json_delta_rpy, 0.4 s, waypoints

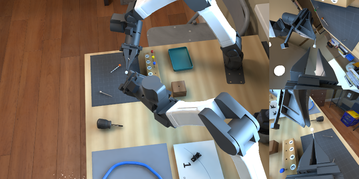R 475 -201 99, 16 87 -47, 98 -8 18, 2. L 456 -146 117, 63 -77 -13, 55 55 -63, 24. Camera 364 576 1045, 7 -58 -81, -100 -4 -5

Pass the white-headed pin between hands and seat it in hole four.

{"right": {"rotation": {"roll": -0.1, "pitch": 0.0, "yaw": 0.0}, "grip": 0.00}, "left": {"position": {"x": 4.8, "y": -4.7, "z": 1.9}, "rotation": {"roll": -0.7, "pitch": -0.1, "yaw": 0.1}}}
